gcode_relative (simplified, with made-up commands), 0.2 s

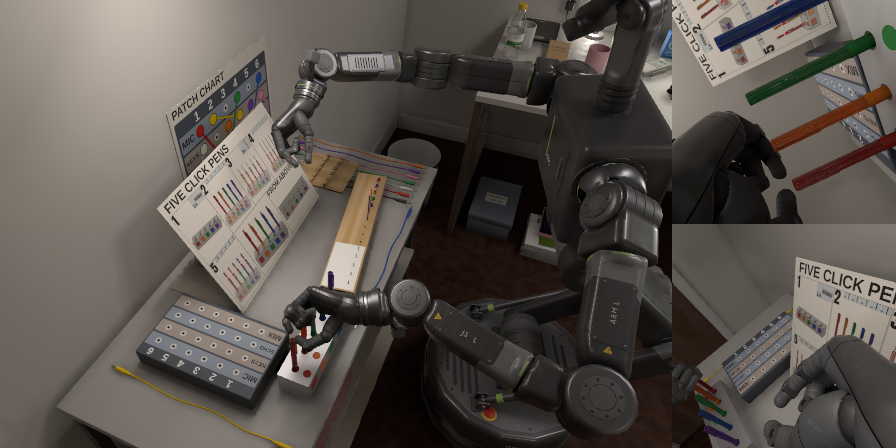R 629 92 1058, -44 72 -53, 89 42 -17, 4, tips 15 33 124, 16 61 125, 6 43 75, -10 40 66, -21 39 60. L 589 446 939, 68 68 -27, -70 71 -1, 3, tips 18 -34 106, 18 -60 108, 6 -43 74, -10 -40 65, -21 -39 59. Base. Camera 441 916 1695, 10 -71 -70, -99 -14 0

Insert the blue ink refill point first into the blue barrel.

T1 G91 G1 X0.0 Y0.0 Z0.0 A0.0 B0.0 C0.0 S4.3
T2 G91 G1 X-2.4 Y-12.5 Z13.4 A-0.1 B0.1 C-2.0 S3.1
